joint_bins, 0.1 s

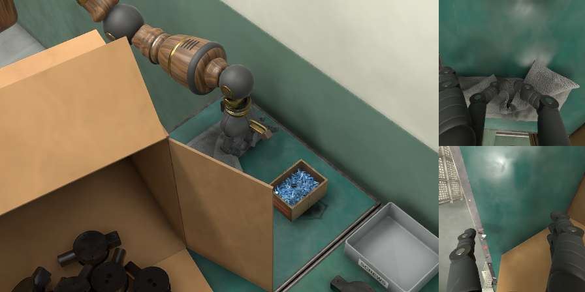R joints 45 21 53 15 -100 -103, 661 -452 819, 0 0 -100, 0 100 0, 126, tips 0 -75 145, 23 74 147, 0 74 147, -23 74 147. L joints 39 16 58 12 -98 84, 647 393 773, 0 0 -100, 3 -100 0, 6, tips 0 13 145, 23 -98 133, 0 -11 147, -23 -97 134. Torso joints 726. Camera 1477 -308 2166, -49 38 -79, 66 75 -6

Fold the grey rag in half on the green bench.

128 128 128 128 128 128 255 128 128 128 128 128 128 128 128 128 128 128 128 128 128 128 128 128 128 16 128 128 128 128 128 128 128 128 128 128 128 129 128
